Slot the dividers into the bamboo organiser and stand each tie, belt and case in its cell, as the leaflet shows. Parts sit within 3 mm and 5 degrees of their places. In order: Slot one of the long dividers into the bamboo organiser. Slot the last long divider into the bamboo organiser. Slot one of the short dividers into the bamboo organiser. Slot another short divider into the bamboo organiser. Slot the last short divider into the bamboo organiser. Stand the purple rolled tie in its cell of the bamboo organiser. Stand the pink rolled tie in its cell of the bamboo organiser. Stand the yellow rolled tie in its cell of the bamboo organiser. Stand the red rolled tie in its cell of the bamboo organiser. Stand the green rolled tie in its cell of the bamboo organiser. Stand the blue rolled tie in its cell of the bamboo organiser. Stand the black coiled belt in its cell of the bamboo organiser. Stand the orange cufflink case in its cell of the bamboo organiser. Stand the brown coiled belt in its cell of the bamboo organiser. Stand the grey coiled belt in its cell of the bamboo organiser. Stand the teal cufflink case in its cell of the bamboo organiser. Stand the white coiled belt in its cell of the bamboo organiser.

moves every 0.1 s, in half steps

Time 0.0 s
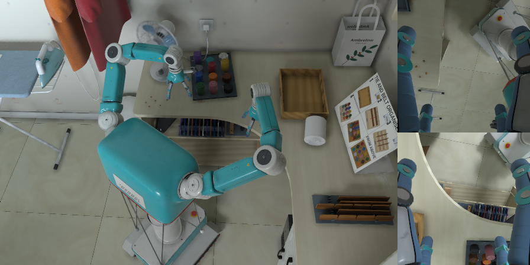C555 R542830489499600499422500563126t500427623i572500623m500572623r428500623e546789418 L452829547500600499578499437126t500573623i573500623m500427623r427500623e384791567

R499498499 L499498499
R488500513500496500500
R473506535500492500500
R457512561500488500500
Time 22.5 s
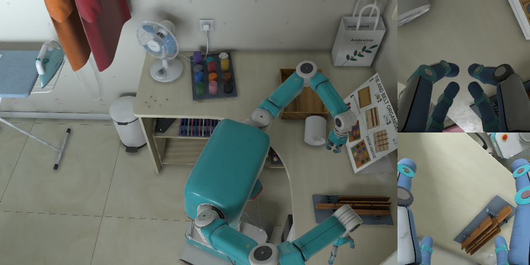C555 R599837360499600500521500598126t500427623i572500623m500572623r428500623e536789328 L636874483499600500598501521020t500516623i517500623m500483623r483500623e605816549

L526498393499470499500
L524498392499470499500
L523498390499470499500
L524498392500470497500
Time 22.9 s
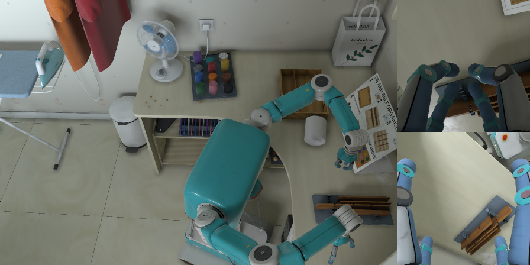C555 R599837360499600500521500598126t500427623i572500623m500572623r428500623e536789328 L641875463499600500592501540020t500516623i517500623m500483623r483500623e618818528

L524498392500470497500
L523498393500470500500
L523504393500472500500
L522510400499474499500
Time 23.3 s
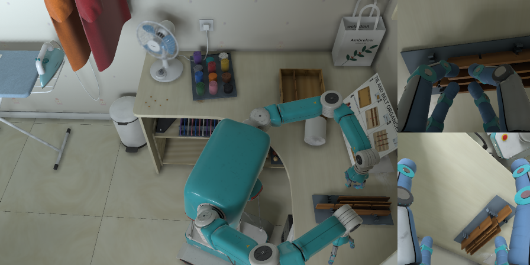C555 R599837360499600500521500598126t500427623i572500623m500572623r428500623e536789328 L647875439499600500581500559020t500516623i517500623m500483623r483500623e624820505

L514520429499480499500
L508522459499488499500
L502514483
L500504494
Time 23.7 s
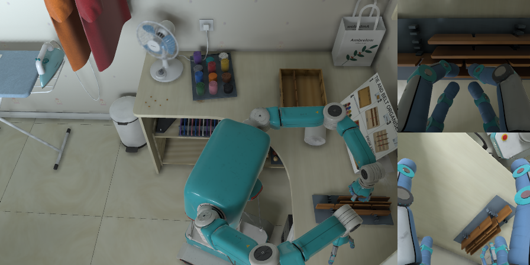C555 R599837360499600500521500598126t500427623i572500623m500572623r428500623e536789328 L650879426500600500573500569020t500516623i517500623m500483623r483500623e624823493

hold
hold
L499516513
L499536521
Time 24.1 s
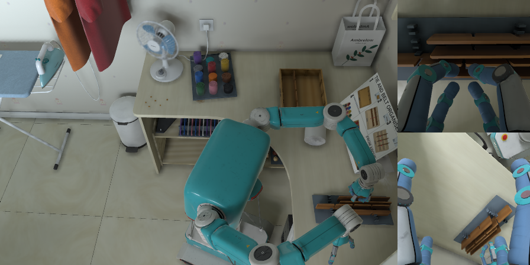C555 R599837360499600500521500598126t500427623i572500623m500572623r428500623e536789328 L650881426500600500573500569020t500516623i517500623m500483623r483500623e624824494

L498544520
L499540510
L499534504
L497526503
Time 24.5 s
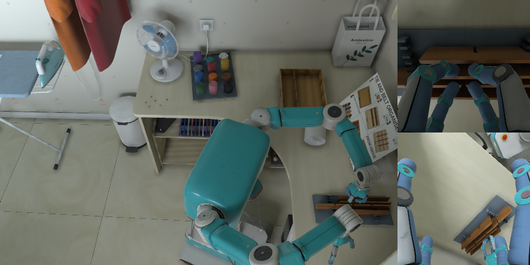C555 R599837360499600500521500598126t500427623i572500623m500572623r428500623e536789328 L650890429500600500573500569020t500516623i517500623m500483623r483500623e625828496

L499514507
L499502513
L499502516
L499500516t500501500
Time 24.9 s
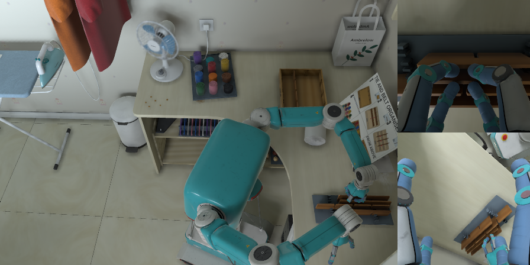C555 R599836360499600500521500598126t500427623i572500623m500572623r428500623e536789328 L650892431500600500573500569020t500516623i516500623m500483623r484500623e625829498

L499488510
L499476504i501500500
L499476499
hold
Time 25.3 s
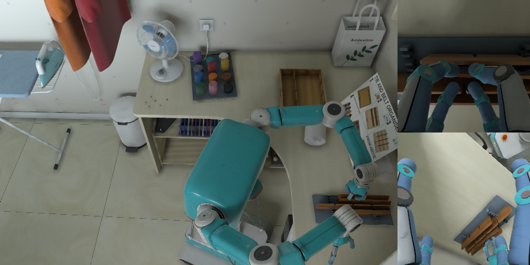C555 R599837360499600500521500598126t500427623i572500623m500572623r428500623e536789328 L650889432500600500573500569021t500517623i517500623m500483623r483500623e625828500

L499496501
hold
L499498499
L498498479
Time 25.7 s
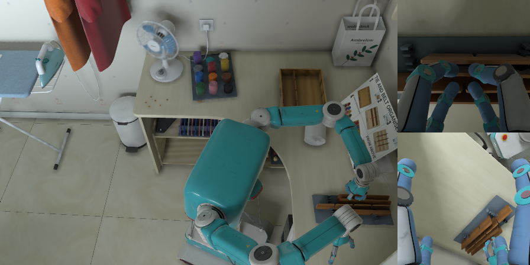C555 R599837360499600500521500598126t500427623i572500623m500572623r428500623e536789328 L650889432500600500573500569021t500517623i517500623m500483623r483500623e625828499

L497502462
L497510456
L499518463
L498524479
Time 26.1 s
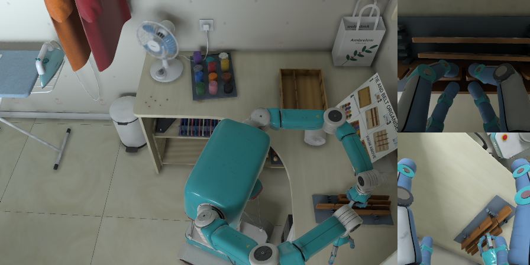C555 R599837360499600500521500598126t500427623i572500623m500572623r428500623e536789328 L650891424500600500573500569021t500517623i517500623m500483623r483500623e625830491

L498526493
L500516500
hold
hold
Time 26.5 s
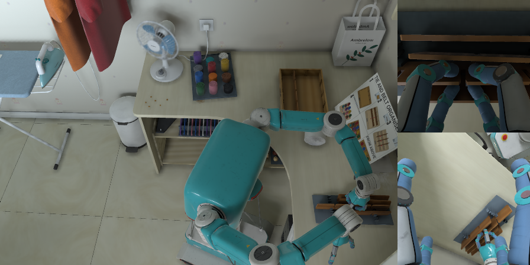C555 R599837360499600500521500598126t500427623i572500623m500572623r428500623e536789328 L650896422500600500573500569021t500517623i517500623m500483623r483500623e625832490

hold
Lt500494500i495500500m500505500r506500500
hold
Lt500494500i495500500m500505500r506500500
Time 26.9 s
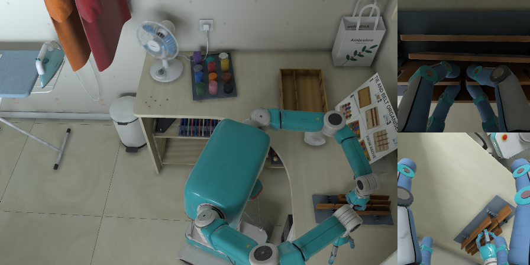C555 R599837360499600500521500598126t500427623i572500623m500572623r428500623e536789328 L650896422500600500573500569014t500513624i514500623m500486623r487500624e625832490

Lt500494500i494500500m500505500r506500500
Lt500499500i495500500m500505500r502500500
Lt500500499i494500500m500501500r501500499
Lt500489494i487500492m500514492r516500491
